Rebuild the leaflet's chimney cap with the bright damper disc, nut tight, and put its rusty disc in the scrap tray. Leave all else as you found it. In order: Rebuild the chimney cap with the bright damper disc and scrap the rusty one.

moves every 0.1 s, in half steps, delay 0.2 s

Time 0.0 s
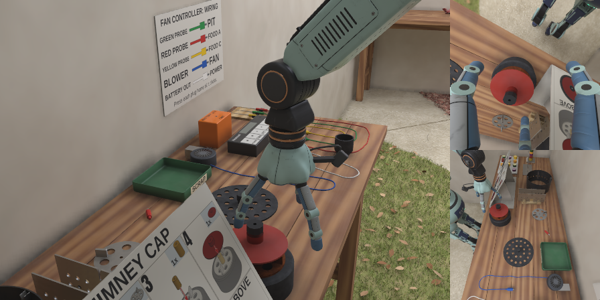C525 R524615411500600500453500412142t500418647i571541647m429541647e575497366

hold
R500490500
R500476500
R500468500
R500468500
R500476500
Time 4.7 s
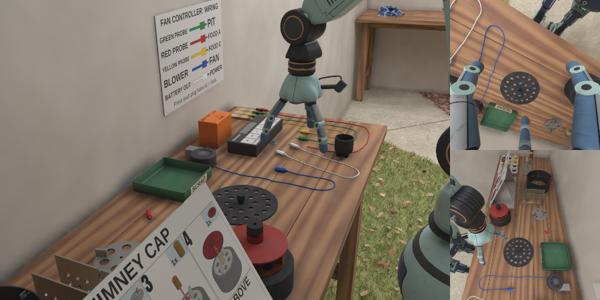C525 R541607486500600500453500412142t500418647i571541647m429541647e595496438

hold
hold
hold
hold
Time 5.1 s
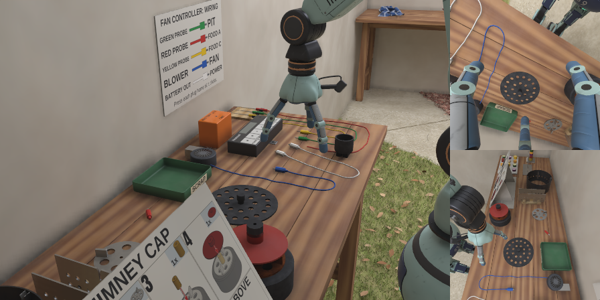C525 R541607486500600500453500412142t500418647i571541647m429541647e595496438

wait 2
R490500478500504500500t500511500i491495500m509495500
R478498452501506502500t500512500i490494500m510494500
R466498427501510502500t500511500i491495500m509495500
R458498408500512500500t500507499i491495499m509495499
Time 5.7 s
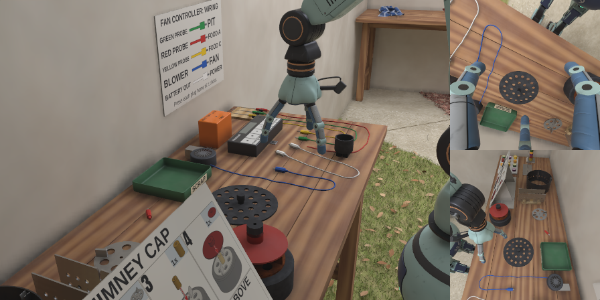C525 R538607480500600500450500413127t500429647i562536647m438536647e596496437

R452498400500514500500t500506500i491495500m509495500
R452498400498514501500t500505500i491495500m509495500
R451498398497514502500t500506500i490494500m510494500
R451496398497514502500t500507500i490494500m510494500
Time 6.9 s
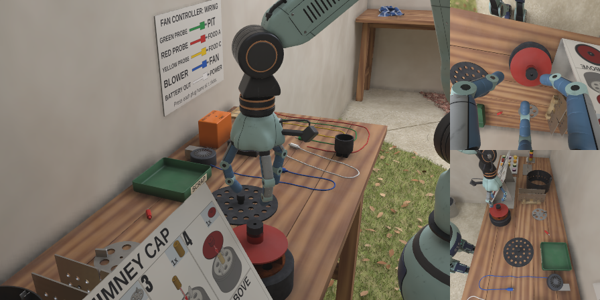C525 R511605421501600501428501430058t500455647i529517647m471517647e585498432

Rt500512500
Rt500510497i485492494m515492494
Rt500505500i499500500m501500500
R500510500
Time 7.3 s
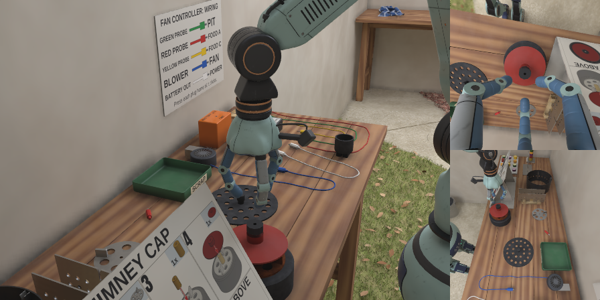C525 R511605420500600500428500431038t500470646i522513646m477513646e585498431

R501528502500498500500
R503544501500496500500
R503550501
R500548500500498500500
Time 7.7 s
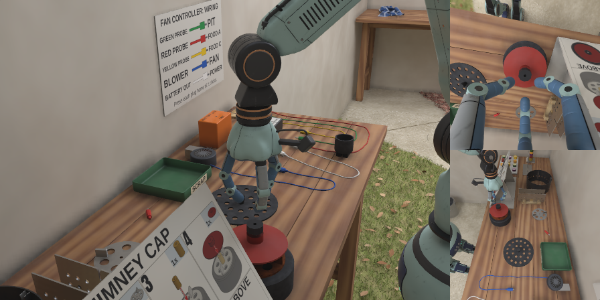C525 R511611420500600500429500430040t500472647i524514647m476514647e583499431

R500546500
R500538500
R503530501
R503520501
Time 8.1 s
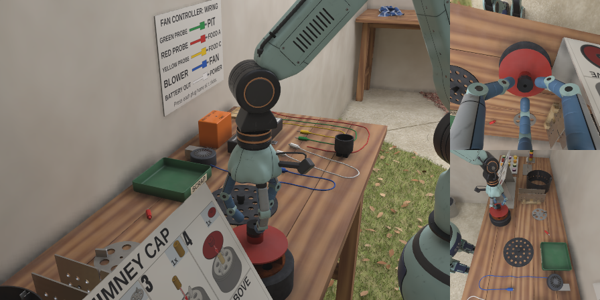C525 R511621420500600500429500429040t500472647i524514647m476514647e577501431

R500508500
hold
hold
hold
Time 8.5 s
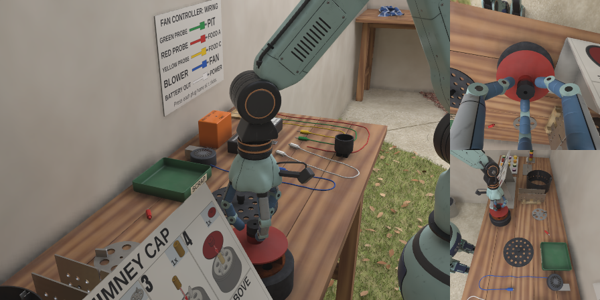C525 R511623420500600500429500429040t500472647i524514647m476514647e575502431

Rt500506500i495497500m505497500
R499500498
Rt500506500i495497500m505497500
Rt500506500i495497500m505497500
Rt500501500i499499500m505497500
Rt500505498i493496497m506496497
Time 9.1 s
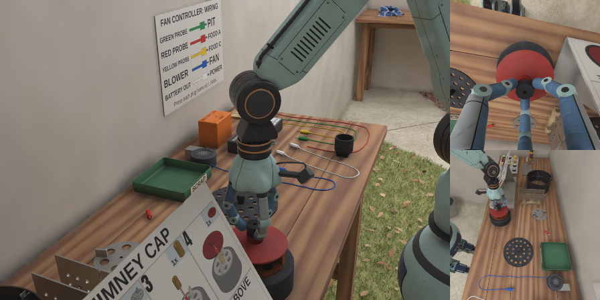C525 R511623420500600500429500429028t500478648i519512648m481511648e575502430

R500500500t500514493i482489490m517490490
Rt500522489i474485483m525485483
Rm525486484
hold
R500498500500476500500i474486484m525486484
R500498500500436500500t500521489i474485483m526486483
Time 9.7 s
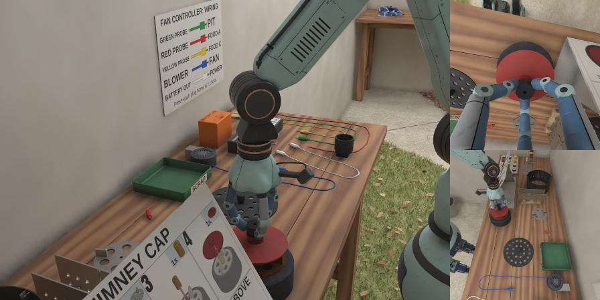C525 R511623420500600500429500429025t500480646i518510646m482510646e575502430

R500498500500408500500
R500498500500400500500t500522488i472484481m528485481
R500498500500398500500m529485481
R499498498500396500500
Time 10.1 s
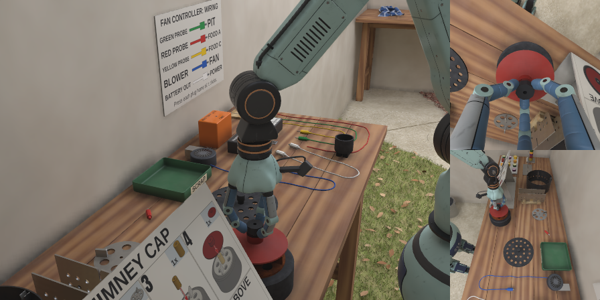C525 R511623420500600500472500404025t500480646i518510646m482510646e575502431

R499498498501396502500
R500496500501398502500
R502496499500398500500
R500498500500398500500
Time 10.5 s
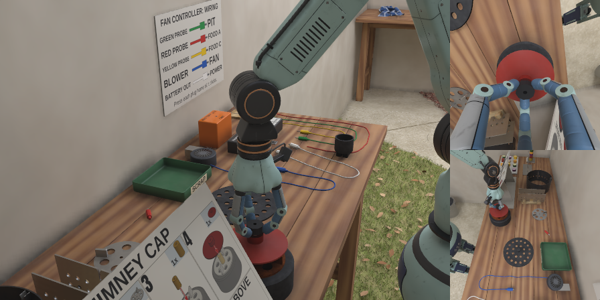C525 R511623420500600500547500412025t500480646i518511646m482510646e575502431

R500498500500396500500t500512495i485491492m516492492
R502496499501396502500t500499500i500499500m501500500
R502498499501420502500t500498500i502501500m498501500
R500498500500462500500t500496500i503502500m497502500
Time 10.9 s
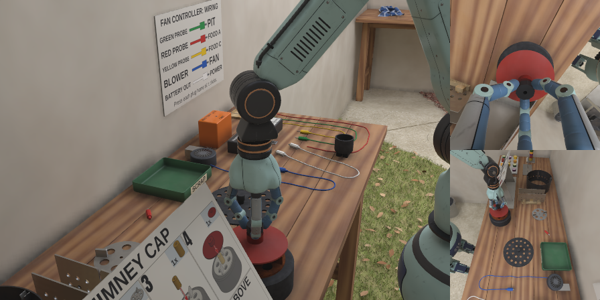C525 R511623420500600500595500469025t500480646i518511646m482510647e575502431

Rt500494499i505503499m495504499
R500500500t500494500m495504500
Rt500497500i503502500m497502500
R500500500500524500500
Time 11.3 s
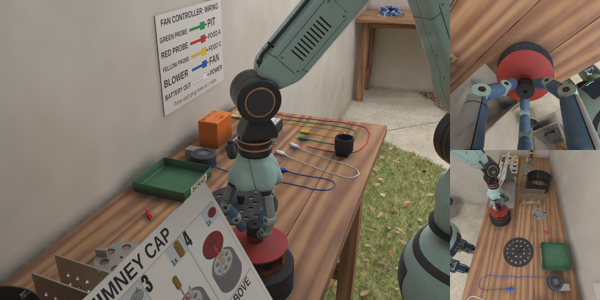C525 R511623420500600500600500496036t500474646i522513646m478513646e576502431

R500500500500568500500
R500500500500600500500
R500500500500610500500
R500500500500610500500
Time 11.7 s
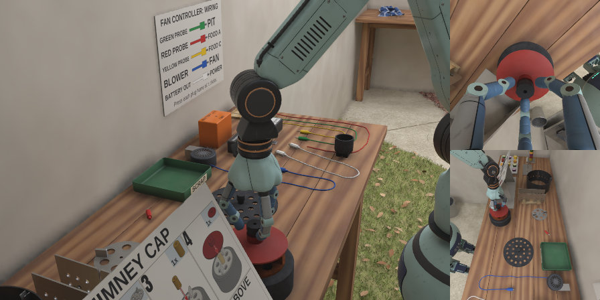C525 R511623420500600500593500463040t500472646i524514646m476514647e576502431

R500500500500610500500
R500500500499610498500
R500500500499610498500
R500502500500608500500
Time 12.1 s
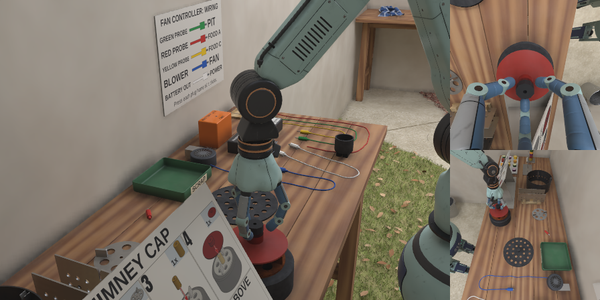C525 R511623420500600500536500407040t500472646i524514646m476514647e575502431

R500502500500608500500
R500500500498610501500
R500500500498610501500
R500500500500610500500
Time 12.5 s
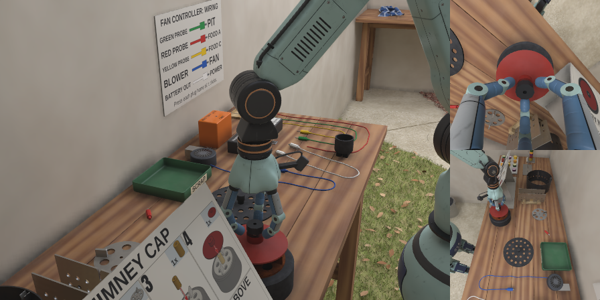C525 R511623420500600500456500410040t500472646i524514646m476514647e575502431

R500500500500610500500
R500500500500608500500
R500500500500610500500
R500500500498608501500t500504500i496497500m504498500
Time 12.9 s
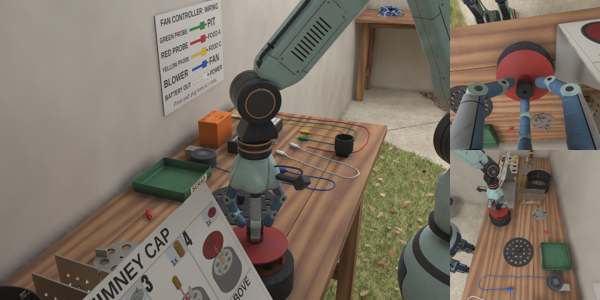C525 R511623420500600500404500472040t500472646i524514646m476514647e575502430

R500500500498610501500
R500500500499584498500t500504500m504498500
R500500500500542500500t500504500i496498500m504498500
R500500500500486500500t500504500i496498500m504498500
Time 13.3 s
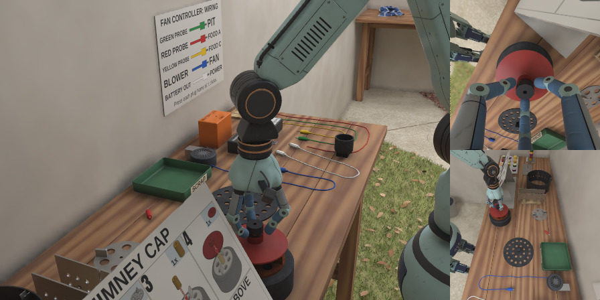C525 R511623420500600500413500549033t500476646i521512646m479512647e575502430

R500500500500432500500t500504500i496498500m504497500
R500500500500400500500t500503499i495497498m506497498
R500500500500390500500t500512494i485490491m517491491
R500500500500390500500t500521489i475484484m527486483
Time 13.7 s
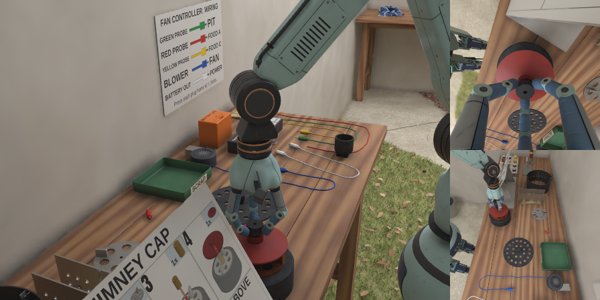C525 R511623420500600500404500528028t500478647i518512647m480511647e575502431

R500500500500390500500t500523488i473483481m529484480
R500498500500388500500t500522488i474484482
R500498500500388500500m528484481
R500498500501390502500
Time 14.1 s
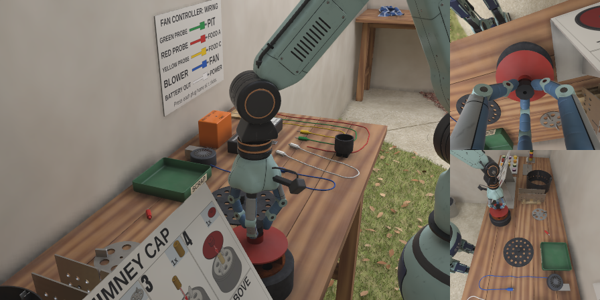C525 R511623420500600500414500449025t500480646i517510646m482511646e575502431

R500498500501392502500
R499498498502390499500
R499498498502390499500
R500498500500390500500
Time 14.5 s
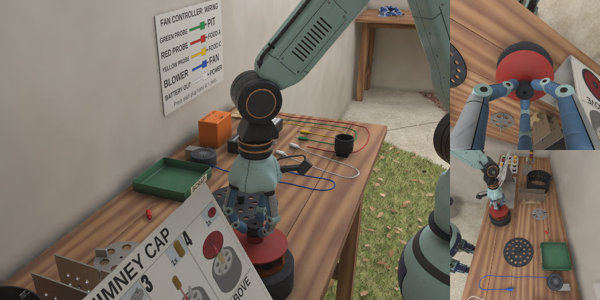C525 R511623420500600500479500402025t500480646i517510646m482511646e575502430

R500498500500390500500
R499498498500390500500
R499498498500390500500
R500498500500390500500t500511495i486492493m515491492
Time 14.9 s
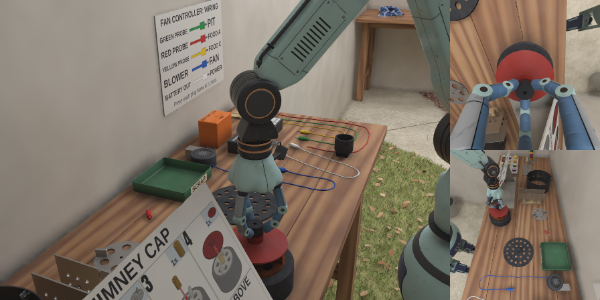C525 R511623420500600500558500419025t500480646i517510646m482511646e575502431

R499498498501390502500t500499500i499500500m500499500
R499498498501414502500t500498500i502501500m498501500
R500498500500458500500t500496500i503502500m497502500
Rt500495500i505502500m496503500
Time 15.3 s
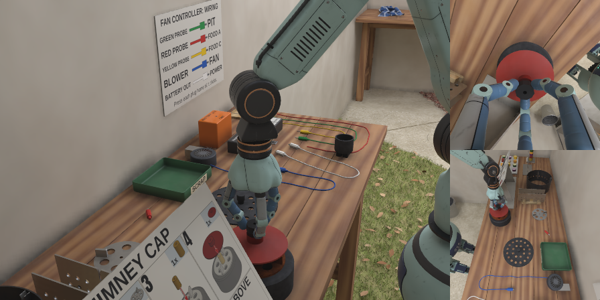C525 R511623420500600500600500491029t500478646i519512646m481511647e575502430

R500500500500498500500t500495500i505502500m496503500
Rt500497500
Rm498501500
R500500500500526500500m499500500
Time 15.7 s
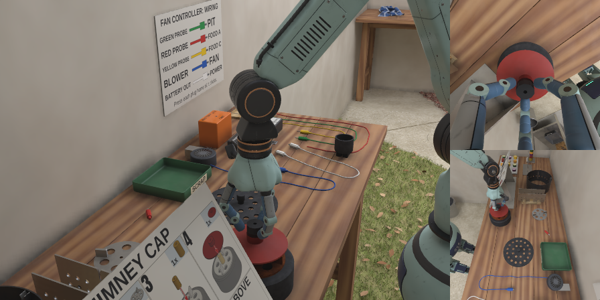C525 R511623420500600500600500496039t500472646i523514646m477514646e575502431

R500500500500570500500
R500500500500600500500
R500500500498608501500
R500500500498610501500
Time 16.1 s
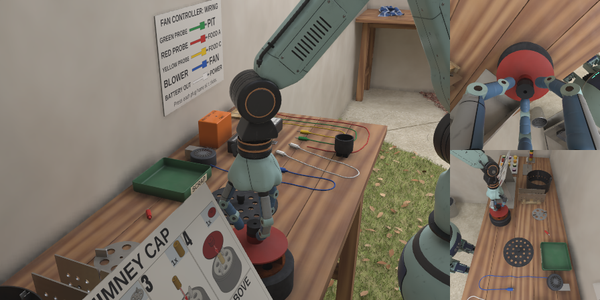C525 R511623420500600500593500463040t500472646i524514646m476514647e575502430

R500500500499610498500
R500500500499610498500
R500500500500610500500
R500500500500610500500
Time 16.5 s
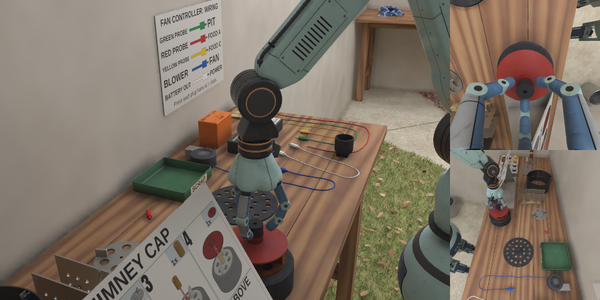C525 R511623420500600500526500403040t500472646i524514646m476514647e575502431

R500500500500612500500
R500500500500610500500
R500500500500608500500
R500500500498610501500
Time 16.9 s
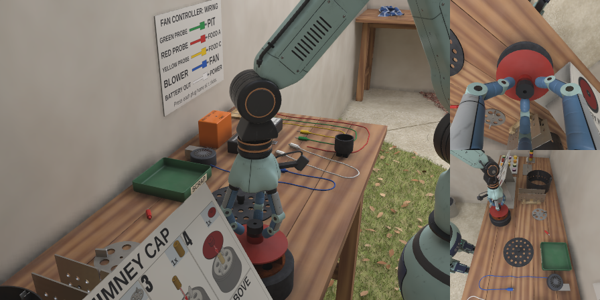C525 R511623420500600501447500415040t500472646i524514646m476514647e575502430

R500500500498610501500
R500500500499610498500
R500500500499610498500
R500500500500610500500t500504500i496498500m504498500
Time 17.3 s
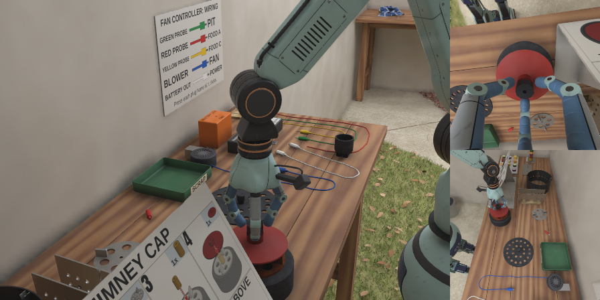C525 R511623420500600500404500471040t500472646i524514646m476514647e575502430

R500500500500608500500
R500500500500586500500i496498500m504498500
R500500500500542500500t500504500i496497500m504497500
R500500500500486500500i496497500m504497500
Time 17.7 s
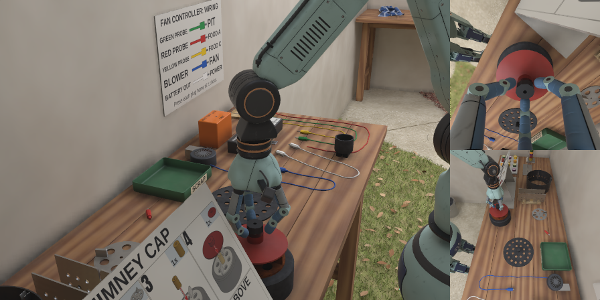C525 R511623420501600500413501549034t500476646i521513646m479512647e575502430

R500500500500432500500t500504500i496497500m504497500
R500500500501402502500t500503499i495496498m506497498
R500500500500392500500t500512495i484490491m517492491
R502500499500388500500t500520490i475484483m527487483
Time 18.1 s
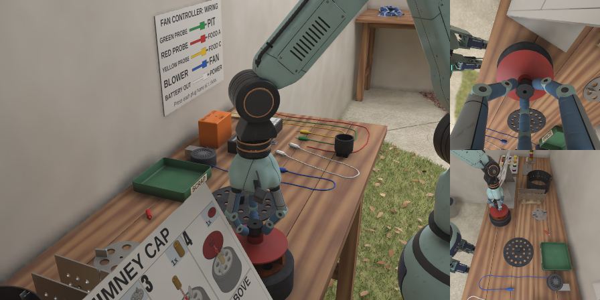C525 R511623420501600500404500528028t500478647i519512647m481510647e575502430

R500500500500388500500t500522488i473482480m529486480
R500500500500392500500i474482482m528486482
R502498499500392500500
R502498499500390500500t500520489m527487482
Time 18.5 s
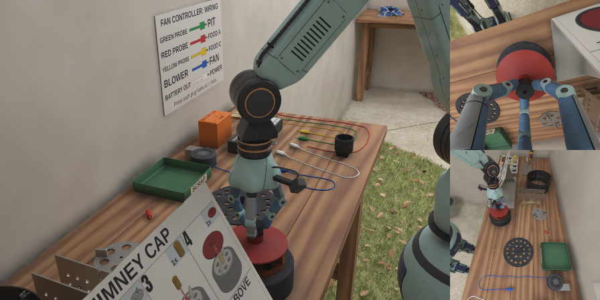C525 R511623420500600500415500448025t500480646i517512646m482509646e575502431

R500498500502388499500m528487482
R500498500503390501500
R502498499501390502500
R502498499500390500500
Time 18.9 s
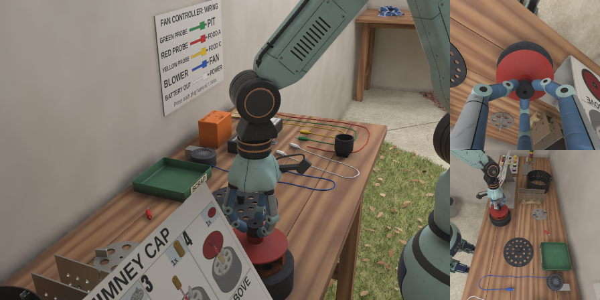C525 R511623420500600500480500402024t500480645i517512646m483509646e575502430

R500498500500390500500
R500498500500390500500i475481482
R500498500500388500500
R500498500500390500500t500511496i486490493m515493493
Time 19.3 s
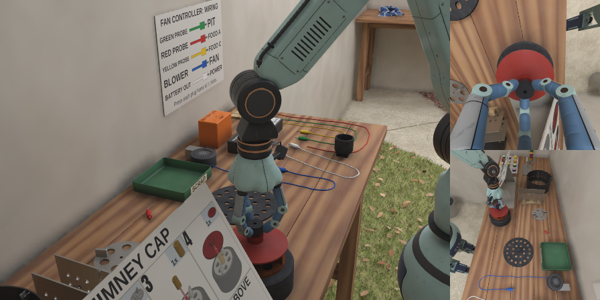C525 R511623420500600500566500425025t500480645i517511646m483509646e575502431

R500498500501392502500t500501500i499500500m500499500
R500498500501414502500t500498500i501501500m498501500
R500500500500458500500t500496500i503502500m497502500
Rt500496499i503501499m497502499
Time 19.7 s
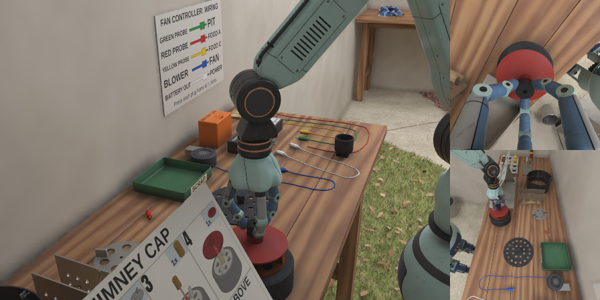C525 R511623420500600500599500485027t500478646i518512647m481510646e576502431

hold
Rt500499500i502501500m498502500
R500500500500524500500t500499501i502501501m498502501
R500500500500568500500t500499501i502500501m498502501
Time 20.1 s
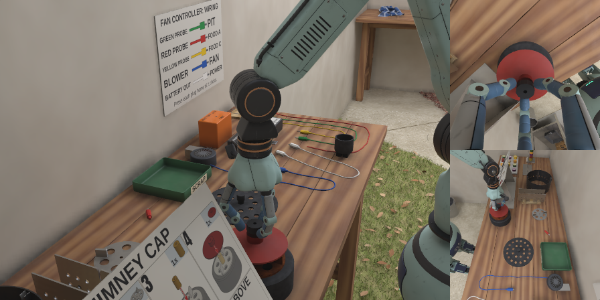C525 R511623420500600500600500495034t500474645i521514646m478511646e576502431

R500500500500598500500t500498501
R500500500500610500500i502500500
R500500500500610500500
R500500500500610500500i501500500
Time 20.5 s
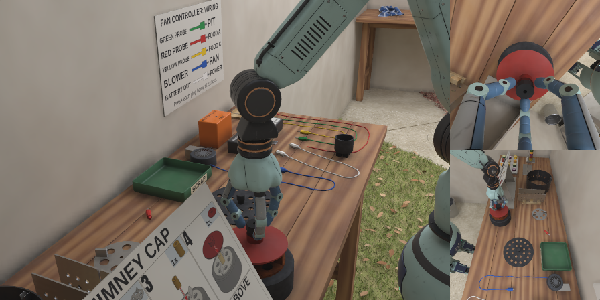C525 R511623420500600500584500445038t500473646i523514647m477513647e576502431

R500500500500610500500
R500500500500612500500
R500500500499610498500
R500500500497610499500
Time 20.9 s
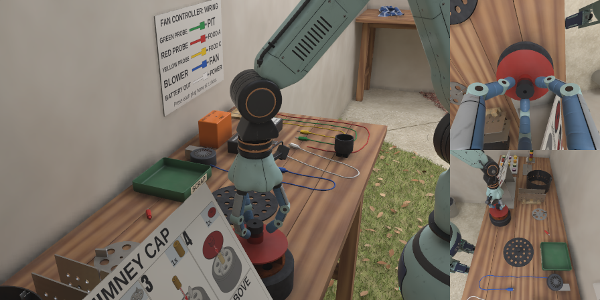C525 R511623420500600501517501401039t500472647i524514647m476513647e576502430

R498500501498610501500
R500500500500608500500
R500500500500608500500
R500500500500610500500
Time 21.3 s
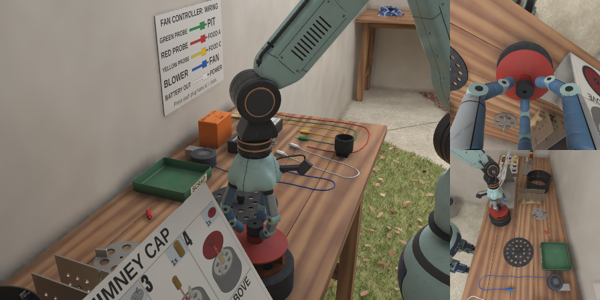C525 R511623420500600500438500421039t500472647i524514647m476513647e575502431

R500500500500610500500
R500500500500610500500
R500500500498612501500t500505500i496497500m504498500
R500500500498612501500
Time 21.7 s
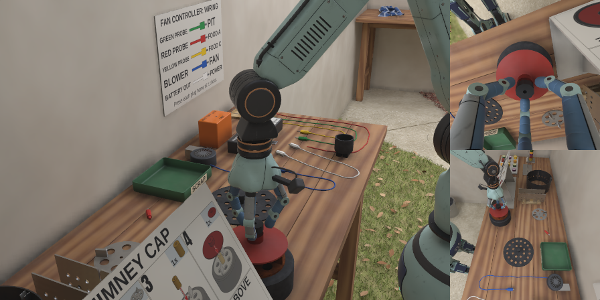C525 R511623420500600501400500491039t500472647i524514647m476513647e575502430

R500500500500586500500t500505500i495497500m504497500
R498500501500542500500t500505500i495498500m504497500
R500500500500486500500t500505500i495498500m505497500
R500500500500432500500t500501500i499500500m501499500
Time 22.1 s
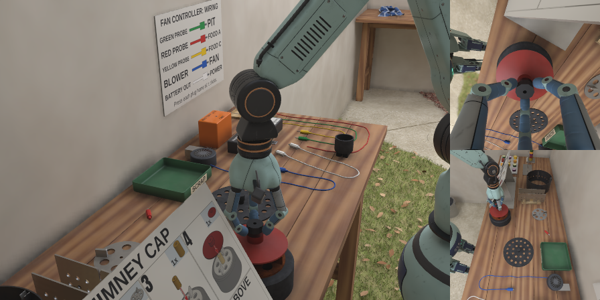C525 R511623420500600500417500556030t500477647i520511647m480512647e575502431

R500500500500400500500t500509495i489493494m512494494
R498500501500390500500t500518491i479486487m523488486
R500500500500390500500t500524486i472482480m530484479
R500498500500392500500t500523488i473484481m529485481
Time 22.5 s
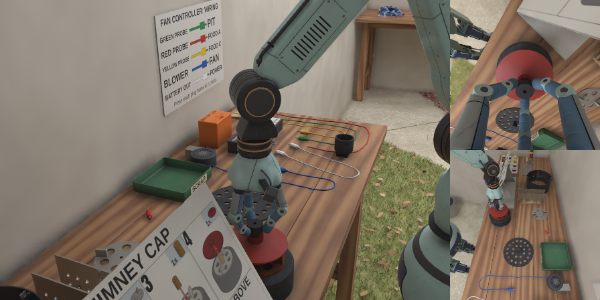C525 R511623420500600500400500507027t500479647i518511647m481510647e575502431

R500498500502390499500
R498498501502388499500
R498498501500390500500
R500498500500390500500
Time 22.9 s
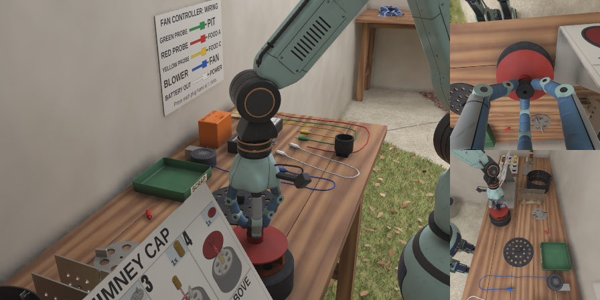C525 R511623420500600500426501432025t500480646i518510646m482510646e575502430

R500498500501390502500
R500498500501388502500
R500498500500390500500
R498498501502390499500
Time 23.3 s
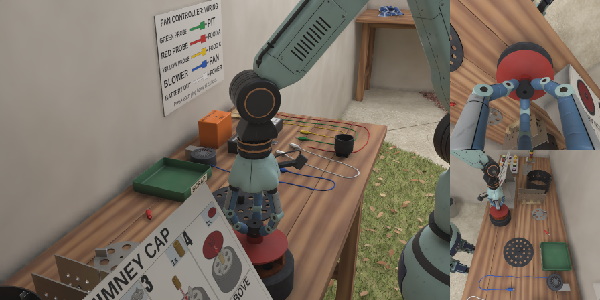C525 R511623420500600500500500400025t500480646i518510646m482510646e576502431

R498498501500392500500
R500498500500390500500
R500498500501392502500t500511495i485491492m515492492
R500498500501392502500t500501500i499500500m501500500
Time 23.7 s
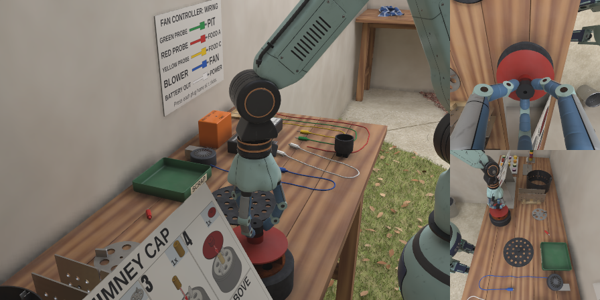C525 R511623420500600500574500432025t500480646i518510646m482510646e575502431

R500498500500414500500t500498500i502501500m498501500
R500498500500458500500t500496500i503502500m497502500
R500500500500488500500t500494500i505502500m496503500
R500500500t500494500i505502500m496503500
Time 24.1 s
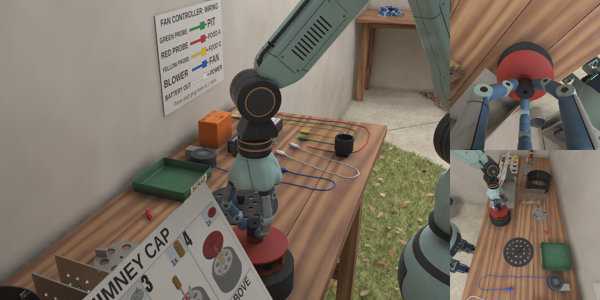C525 R511623420500600500600500494030t500478646i519512647m480511647e576502431

Rt500497500m497502500
R500500500500526500500t500499500i501501500m499501500
R500500500500568500500
R500500500500598500500
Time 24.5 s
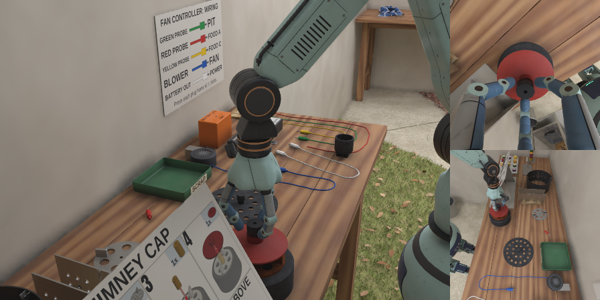C525 R511622420500600500599500488040t500472646i524514646m476514647e576502431

R500500500500610500500
R500500500500608500500
R500500500500610500500
R500500500500610500500
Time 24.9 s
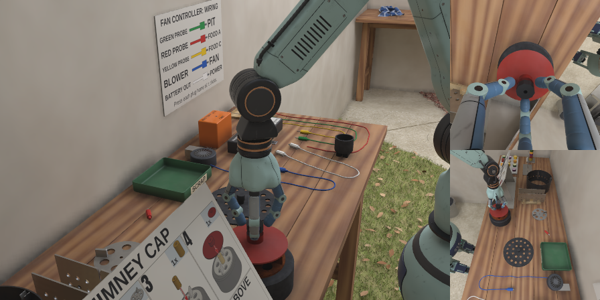C525 R511622420500600500563500422040t500472646i524514646m476514647e576502431

R500500500500610500500
R500500500498610501500
R500502500498610501500
R500500500499610498500
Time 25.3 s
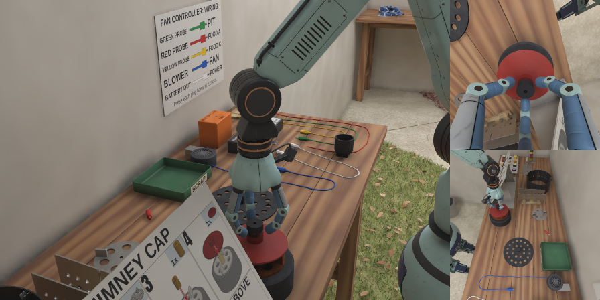C525 R511622420500600501495501400040t500472646i524514646m476514647e576502431

R500500500499612498500
R500500500500608500500
R500500500500610500500
R500500500498610501500
